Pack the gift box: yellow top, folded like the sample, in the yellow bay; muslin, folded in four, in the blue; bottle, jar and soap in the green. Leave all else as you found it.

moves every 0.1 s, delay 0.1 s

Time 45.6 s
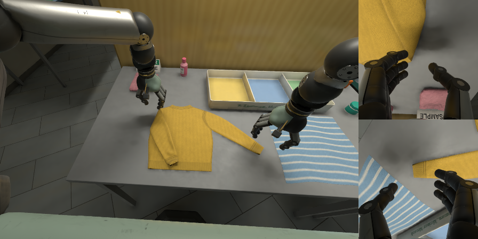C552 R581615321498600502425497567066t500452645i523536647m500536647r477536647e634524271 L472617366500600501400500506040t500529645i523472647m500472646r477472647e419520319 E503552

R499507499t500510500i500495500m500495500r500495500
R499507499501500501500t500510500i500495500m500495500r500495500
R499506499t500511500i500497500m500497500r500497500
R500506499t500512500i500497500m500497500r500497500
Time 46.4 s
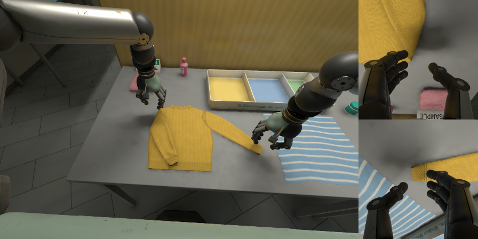C552 R581621321496600504426494566036t500470645i523524646m500524646r477524646e635528270 L472617366500600501400500506040t500529645i523472647m500472646r477472647e419520319 E503552

R500504499t500512497i500495499m500495499r500495499
R499503499t500502500i500501500m500501500r500501500
hold
hold
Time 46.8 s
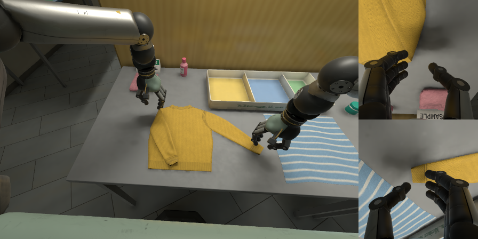C552 R581623321495600505426493566028t500476644i523523646m500523646r477523646e635528270 L472617366500600501400500506040t500529645i523472647m500472646r477472647e419520319 E503552

hold
hold
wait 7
R501503499
R503507499
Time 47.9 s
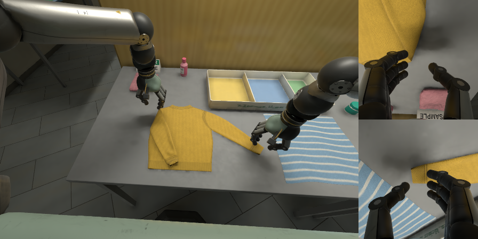C552 R581623321495600505426493566033t500474645i523525646m500525646r477525646e635528270 L472617366500600501400500506040t500529645i523472647m500472646r477472647e419520319 E503552

R503510499
R503512499501501500500
R502513498
R502512499
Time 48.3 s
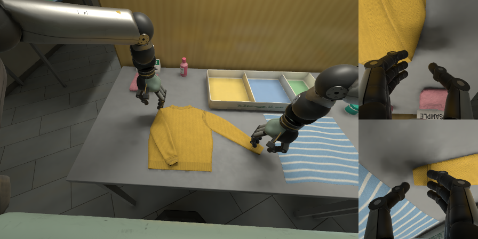C552 R583629321495600505426493567033t500474645i523525646m500525646r477525646e636531270 L472617366500600501400500506040t500529645i523472647m500472646r477472647e419520319 E503552

R501511499
R500508499
R499504499
hold
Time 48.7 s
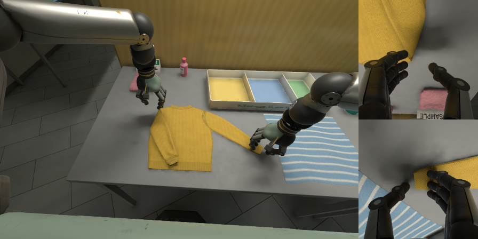C552 R583633321495600505426493567033t500474645i523525646m500525646r477525646e636533271 L472617366500600501400500506040t500529645i523472647m500472646r477472647e419520319 E503552

R499499499
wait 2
R499500499
hold
R499500499
R499500499
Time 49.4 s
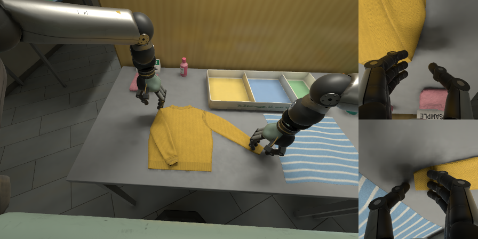C552 R583633321495600505426493567033t500474645i523525646m500525646r477525646e636533271 L472617366500600501400500506040t500529645i523472647m500472646r477472647e419520319 E503552

R499501499
hold
Rt500499500
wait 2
Rt500503500i500497500m500497500r500497500
R498500500t500504500i500495500m500495500r500495500
R497500501
R497500502t500504500i500495500m500495500r500495500
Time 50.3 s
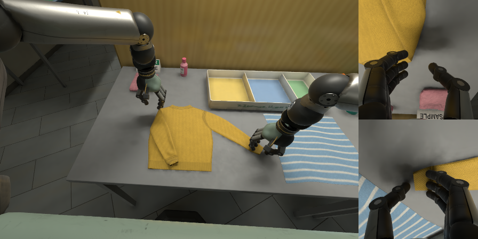C552 R583633321495600505426493567027t500476644i523521646m500521646r477521646e636533272 L472617367500600501400500506040t500529645i523472647m500472646r477472647e419520319 E503552

R497500502t500504500i500495500m500495500r500495500
R496500502i500495500m500495500r500495500
R496500501t500504500i500495500m500495500r500495500
R497499501i500495500m500495500r500495500
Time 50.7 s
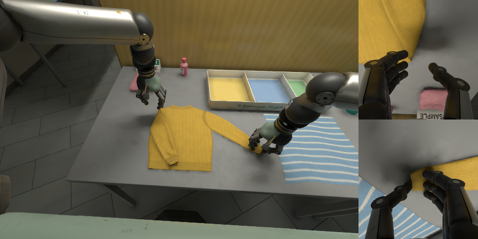C552 R582633322495600505426493567018t500480644i523516646m500516646r477516646e635532273 L472617366500600501400500506040t500529645i523472647m500472646r477472647e419520319 E503552

R497500501t500504500i500495500m500495500r500495500
R496500501i500495500m500495500r500495500
R496500501t500504501i500495500m500495500r500495500
R497500502i500495500m500495500r500495500
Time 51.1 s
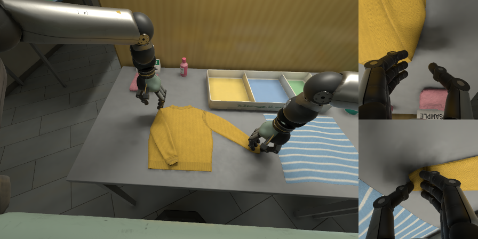C552 R581633323495600505426493567009t500483644i523510647m500510647r477510647e634532275 L472617366500600501400500506040t500529645i523472647m500472646r477472647e419520319 E503552

R497500501t500504500i500495500m500495500r500495500
R498500500t500505500i500495500m500495500r500495500
Rt500505500i500495500m500495500r500495500
Rt500505500i500495500m500495500r500495500
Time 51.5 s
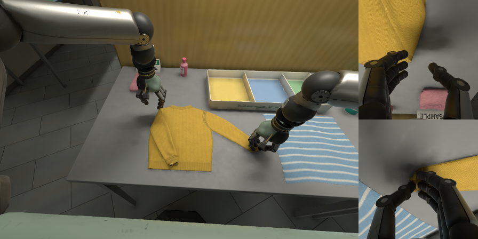C552 R580633324495600505426493567000t500488645i523504647m500505647r477504647e634532275 L472617366500600501400500506040t500529645i523472647m500472646r477472647e419520319 E503552

Rt500505500i500496500m500495500r500496500
Rt500505500
Rt500506500
Rt500506500
Rt500507499
Rt500505498i500498499m500495498r500499499
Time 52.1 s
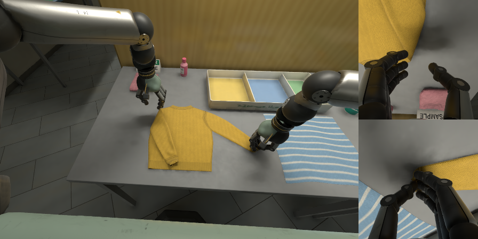C552 R580633324495600505426493567000t500491647i523501647m500505648r477500647e634532275 L472617367500600501400500506040t500529645i523472647m500472646r477472647e419520319 E503552

Rt500508496i500496499m500493497r500497499
R498498499500499500500t500511494i500495498m500491496r500496498
R496496499499497499500t500512494r500496498
R495494498498495499500
R495492498498495499500
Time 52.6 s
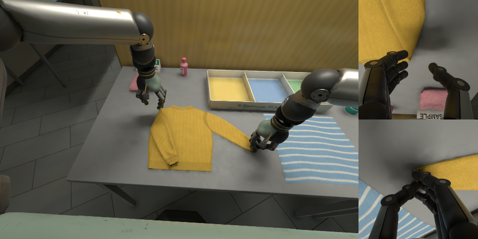C552 R579632323496600504423494564000t500494645i523497645m500506649r477496645e633531276 L472617366500600501400500506040t500529645i523472647m500472646r477472647e419520319 E503552

R494491498499495498500
R493490498499494498500
R493489498499493499500
R493489498498493498500
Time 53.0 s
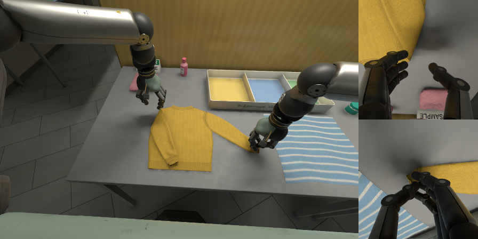C552 R577628323498600502418497557000t500494645i523496645m500506649r477496644e631528279 L472617366500600501400500506040t500529645i523472647m500472646r477472647e419520319 E503552

R492490498498493498500t500509496
R491490498499493499500
R490491497500492499500t500501500i500508502m500498498r500508502
R489491497500491500500
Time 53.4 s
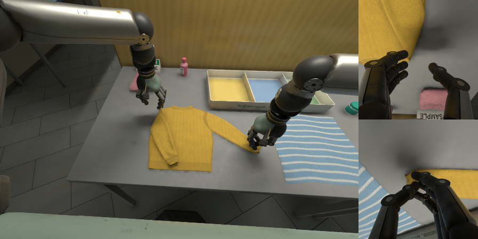C552 R573624322500600500412500548000t500494645i523498645m500507649r477497645e628525281 L472617366500600501400500506040t500529645i523472647m500472646r477472647e419520318 E503552

R488491497500490500500t500500499
R487492497500490500500t500501499
R486492498500490500500t500502499i500500499
R486492498500490500500t500503499i500499499m500496498r500499500e490491508
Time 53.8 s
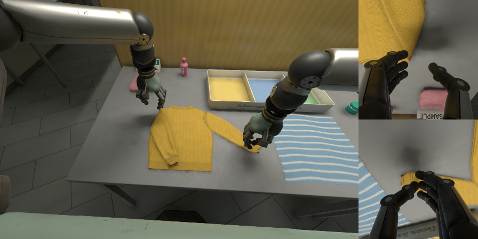C552 R568621322500600500406500534000t500493645i523504647m500507648r477504646e625522284 L472617366500600501400500506040t500529645i523472647m500472646r477472647e419520319 E503552

R487491497500489500500t500504499m500495498r500499500e490490507
R486491496500489500500
R486492497500490500500t500503499m500496498
R487492497500490500500t500502499
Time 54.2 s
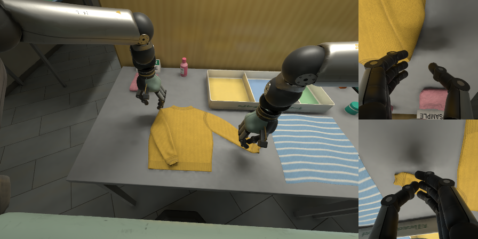C552 R562617321500600500402500518000t500494645i523503646m500507648r477503646e621519287 L472617366500600501400500506040t500529645i523472647m500472646r477472647e419520319 E503552

R488492497500490501500m500496498
R488492497500490501500
R488492497500491500500
R488493497500492500500
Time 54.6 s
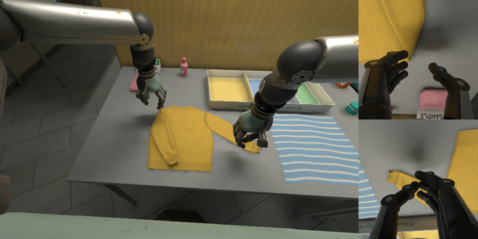C552 R557614320500600500400500504000t500493645i523503646m500508648r477503646e618516289 L472617366500600501400500506040t500529645i523472647m500472646r477472647e419521319 E503552

R489494497500492500500
R490494498500492500500
R491494498500492500500
R491494498500493500500
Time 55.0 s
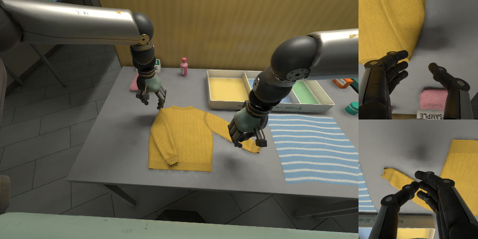C552 R553612319500600500400500491000t500493645i523503646m500508648r477503646e615514290 L472617366500600501400500506040t500529645i523472647m500472646r477472647e419521319 E503552

R492494497500494500500
R493495497500495500500m500496499e493494502
R493495498500495500500
R493495498500494500500
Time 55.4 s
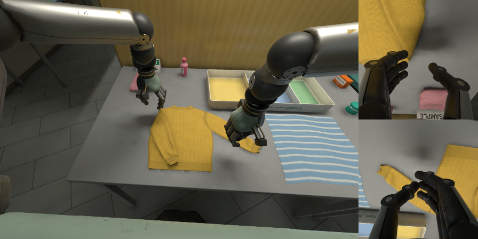C552 R550609319500600499401500483000t500493645i523503646m500508648r477503646e613512291 L472617366500600501400500506040t500529645i523472647m500472646r477472647e419520319 E503552

R494496499m500496498
R497498499500498500500t500501499
Rm500497498
Rt500502499
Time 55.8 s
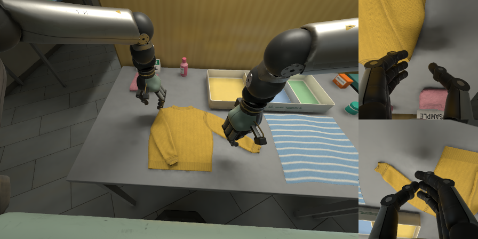C552 R548609318500600499402500479000t500493645i523503646m500508648r477503646e612511292 L472617366500600501400500506040t500529645i523472647m500472646r477472647e419520318 E503552

Rm500496499
Rt500503499
hold
hold
Rt500502499
hold
hold
hold
hold
hold
hold
hold
hold
hold
hold
hold
hold
hold
Rm500497498
hold
hold
hold
Rm500496499
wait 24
R503501499500503500500
R506502500500506500500t500496499i500506500m500502499r500506500
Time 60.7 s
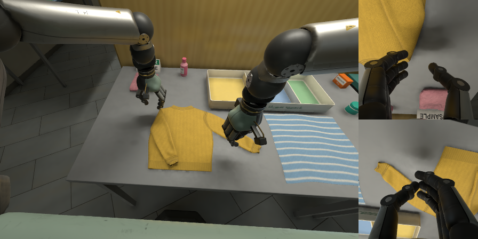C552 R549609318500600499402500481000t500493645i523503646m500508648r477503646e612511291 L472617366500600501400500506040t500529645i523472647m500472646r477472647e419520318 E503552

R508502500500507500500t500485500i500516501m500510499r500515501
R509502500500507500500t500482500i500521501m500516499r500517500
R509503500500508500500t500481500i500519500m500516499r500519500
R509503500501509500500t500487500m500512500
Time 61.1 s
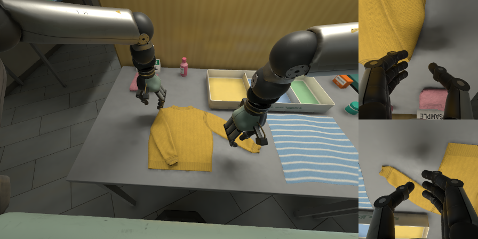C552 R552610319500600499400500492025t500478645i523521647m500521647r477519646e615513290 L472617366500600501400500506040t500529645i523472647m500472646r477472647e419520319 E503552

R511503500501509500500
R512504500500510500500i500502500
R512504501500511500500t500499500m500501500
R513504501500512500500
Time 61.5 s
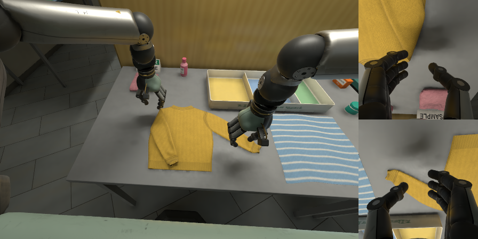C552 R557612320499600500400499507038t500471645i523527646m500527647r477527646e619516287 L472617366500600501400500506040t500529645i523472647m500472646r477472647e419520319 E503552

R514504501500512500500e507503494
R514505501500513499500
R514505501501513499500
R515505500500513500500
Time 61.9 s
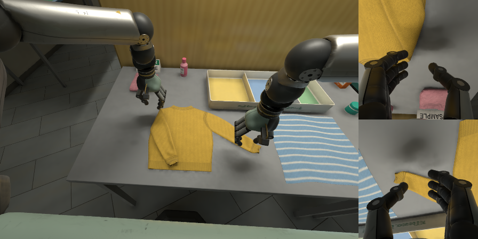C552 R564615320500600500403500526038t500471645i523527646m500527647r477527646e623518284 L472617366500600501400500506040t500529645i523472647m500472646r477472647e419521319 E503552

R515504501500513500500
R515505501500513500500
R514505501500513500500
R513504500500512500500
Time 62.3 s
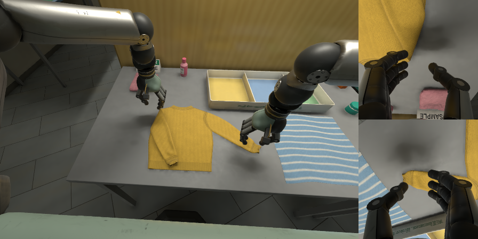C552 R571617321499600500411499545038t500471645i523527646m500527647r477527646e627522281 L472617366500600501400500506040t500529645i523472647m500472646r477472647e419521319 E503552

R512504500501511499500
R512504501501510499500
R511504501500510500500
R510506500500509500500
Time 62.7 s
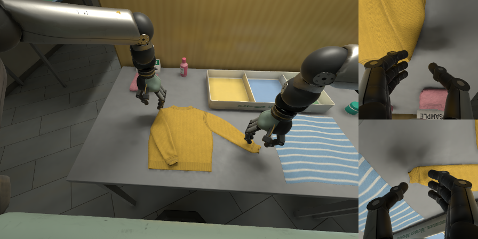C552 R576620322499600500419499558038t500471645i523527646m500527647r477527646e630524278 L472617366500600501400500506040t500529645i523472647m500472646r477472647e419521319 E503552

R509508500501507501500
R508509500502506502500
R507511500503505503500e509508489
R507512500504504504500
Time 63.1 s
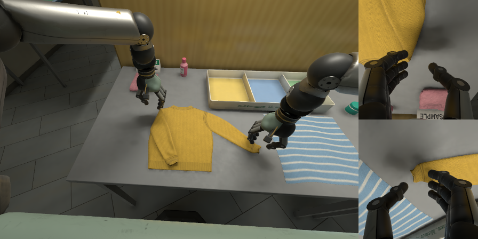C552 R580624322497600503425496566038t500471645i523527646m500527647r477527646e633528274 L472617366500600501400500506040t500529645i523472647m500472646r477472647e419520319 E503552

R504508500
hold
hold
hold
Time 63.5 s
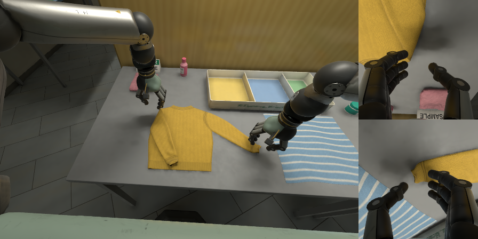C552 R581626323494600505426492567038t500471645i523527646m500527647r477527646e635530271 L472617366500600501400500506040t500529645i523472647m500472646r477472647e419520319 E503552

hold
R499500499500498500500
R498502499500497499500
R497505499499495499500
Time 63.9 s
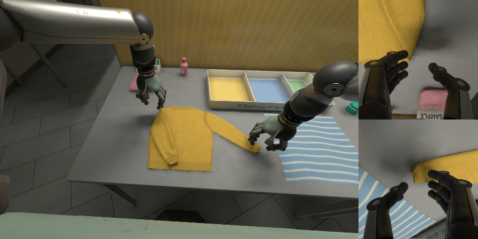C552 R581627323495600505425493565038t500471645i523527646m500527647r477527646e635530272 L472617366500600501400500506040t500529645i523472647m500472646r477472647e419520319 E503552

R497507499499494499500
R497507499500495499500
R498507499500496499500
R499507499500497499500
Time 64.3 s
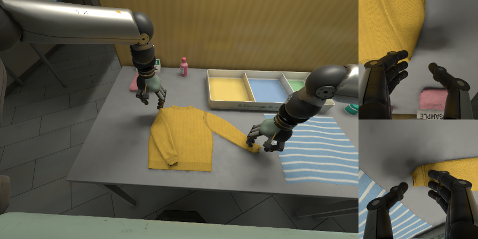C552 R580630323496600503420495559038t500471645i523527646m500527647r477527646e634530275 L472617366500600501400500506040t500529645i523472647m500472646r477472647e419520319 E503552

R499507499
R499505499
hold
R499499499
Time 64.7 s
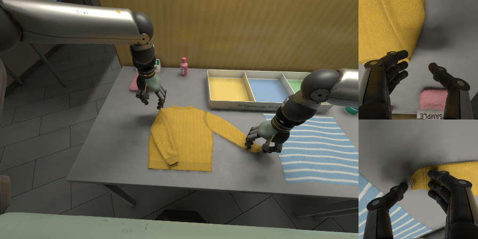C552 R580633323496600503419495559038t500471645i523527646m500527647r477527646e633531276 L472617366500600501400500506040t500529645i523472647m500472646r477472647e419520319 E503552

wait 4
R499500499
R499501499
hold
R500501499
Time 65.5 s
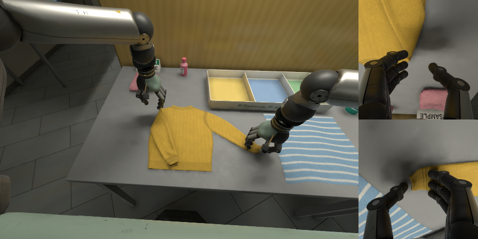C552 R580633323496600503419495559038t500471645i523527646m500527647r477527646e633532276 L472617366500600501400500506040t500529645i523472647m500472646r477472647e419520319 E503552

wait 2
Rt500501500i500499500m500498500r500498500
R498500500t500504500i500495500m500495500r500495500
R497500500m500495500
R497500501t500504500i500495500m500495500r500495500
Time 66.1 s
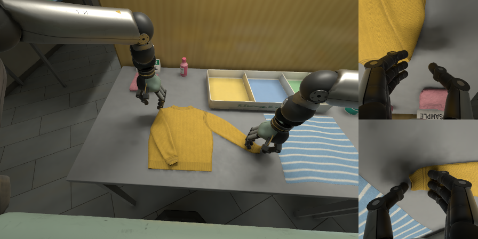C552 R580633323496600503419495559034t500473645i523525646m500524647r477524646e633531277 L472617366500600501400500506040t500529645i523472647m500472646r477472647e419520319 E503552

R497500501t500504500i500495500m500495500r500495500
R497500501t500504500m500495500r500495500
R497500500t500504500i500496500m500495500r500495500
R497500500t500504500i500495500m500495500r500495500
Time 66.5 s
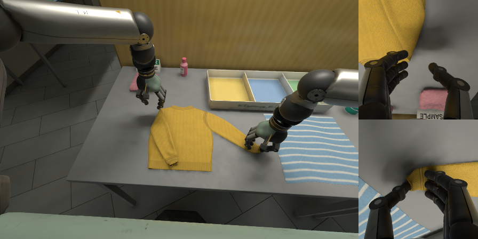C552 R579633324496600503419495558024t500477644i523519646m500519647r477518646e632531278 L472617366500600501400500506040t500529645i523472647m500472646r477472647e419520319 E503552

R497500501t500504500m500495500r500495500
Rt500504500i500495500m500495500r500495500
R498500500t500504500i500495500m500495500r500495500
R497500501t500504500m500495500r500495500
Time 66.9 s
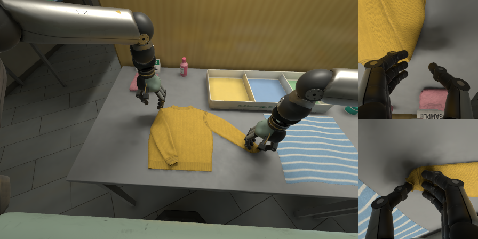C552 R578633324496600503419495558015t500480644i523514646m500513647r477513647e632531278 L472617366500600501400500506040t500529645i523472647m500472646r477472647e419520319 E503552

R497501501t500504500i500495500m500495500r500495500
R497500501t500504500i500495500m500495500r500495500
R497500500t500504500i500496500m500495500r500495500
Rt500504500i500495500m500495500r500495500
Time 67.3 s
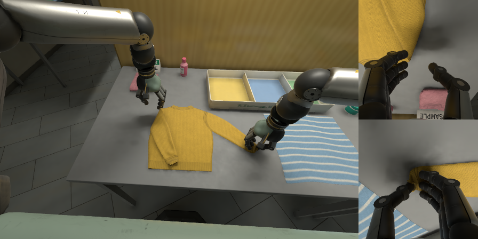C552 R577633325496600503419495559005t500485645i523509646m500507647r477507647e631531280 L472617366500600501400500506040t500529645i523472647m500472646r477472647e419520319 E503552

R499501499t500504500i500495500m500495500r500495500
Rt500504500i500495500m500495500r500495500
Rt500505500i500495500m500498500
R500501499t500503500i500496500m500500499
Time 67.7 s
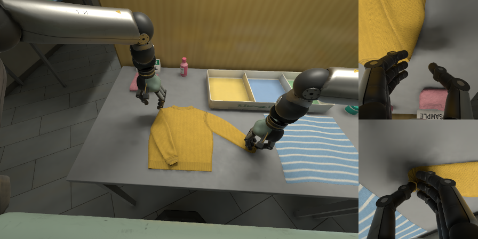C552 R577633325496600504419495559000t500486645i523504647m500504647r477502647e631531280 L472617366500600501400500506040t500529645i523472647m500472646r477472647e419520319 E503552

R500501499t500510496i500496498m500493497r500495498
R500501499t500519490i500491495m500487495r500490495
Rt500526485i500488493m500483492r500487493
Rt500525486i500491495r500491495
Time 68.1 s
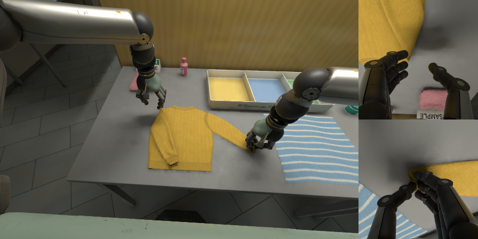C552 R577633325496600503419495559000t500489645i523497644m500506647r477494644e631531280 L472617367500600501400500506040t500529645i523472647m500472646r477472647e419520319 E503552

Rm500482492
Rt500521488
Ri500499500
R499499499
R497495499499498499500
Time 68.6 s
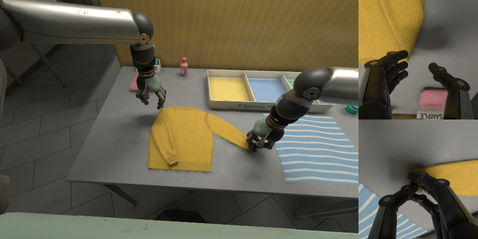C552 R577633325496600503419495559000t500493643i523492641m500508648r477488640e631531280 L472617367500600501400500506040t500529645i523472647m500472646r477472647e419520319 E503552

R494490498499496499500
R492485498499494498500i500498499m500478490
R491482497498494498500
R492482498498494498500
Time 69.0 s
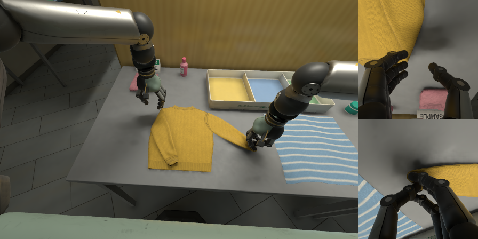C552 R574627324498600501415498552000t500497642i523491641m500510649r477488640e628527282 L472617366500600501400500506040t500529645i523472647m500472646r477472647e419520319 E503552

R493486498499495498500
R496492498
hold
hold
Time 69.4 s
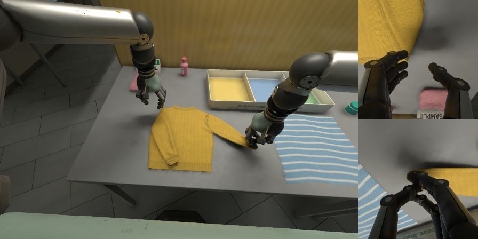C552 R573624324500600500413500548000t500497641i523491641m500510649r477488640e627525283 L472617366500600501400500506040t500529645i523472647m500472646r477472647e419520318 E503552

hold
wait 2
R496497499500497500500
R493495498500495500500
R492494497500494500500t500515491
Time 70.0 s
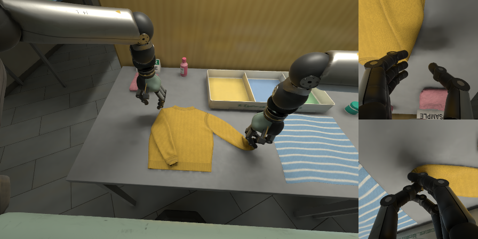C552 R572623324500600500411500546000t500497641i523490641m500510649r477488640e626525283 L472617366500600501400500506040t500529645i523472647m500472646r477472647e419520319 E503552

R492494497500493500500
R492494498500493500500
R491494498500493500500
R491494497500493500500
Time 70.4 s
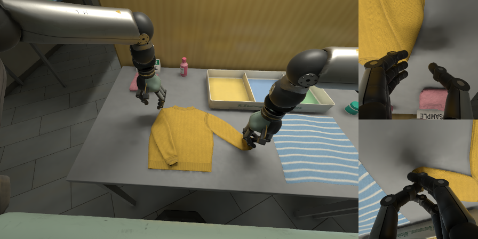C552 R568621323500600500407500537000t500498641i523490641m500510649r477488640e625523285 L472617366500600501400500506040t500529645i523472647m500472646r477472647e419520319 E503552

R491494497500493500500e494493504
R490493497500493500500e493493505
R489493497500492500500e494494505
R489493497500491501500e494494504
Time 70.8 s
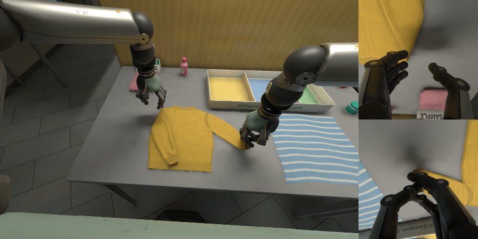C552 R564618322500600500404500526000t500498641i523490641m500510649r477488640e622520286 L472617366500600501400500506040t500529645i523472647m500472646r477472647e419520318 E503552

R489493496500491501500e494495504
R489492496500491500500
R488492496500491500500
R488491497500490500500
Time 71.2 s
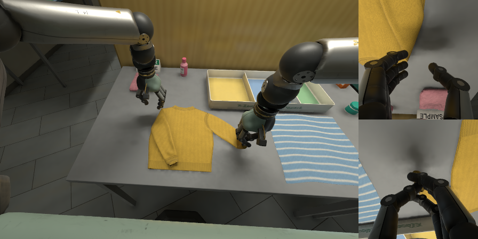C552 R560616321500600500401500513000t500498641i523490641m500510650r477488640e620518288 L472617366500600501400500506040t500529645i523472647m500472646r477472647e419520319 E503552

R487491497500489500500
R486491496500489500500
R486491496500489500500
R486491496500489500500
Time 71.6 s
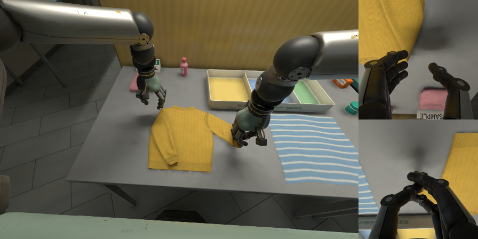C552 R554612320500600500400500497000t500498641i523490641m500510650r477488640e616515290 L472617366500600501400500506040t500529645i523472647m500472646r477472647e419520319 E503552

R486491495500488500500
R485493495500488500500
R484496496500488501500
R483499496500487501500e486495508
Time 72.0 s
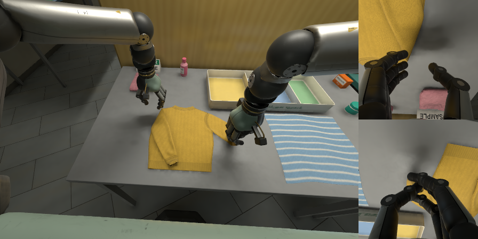C552 R548609319500600500402500479000t500499641i523490641m500510650r477488640e612512293 L472617366500600501400500506040t500529645i523472647m500472646r477472647e419520319 E503552

R483501495500487500500
R483502495500488500500
R483503495500488500500
R483503496500488500500
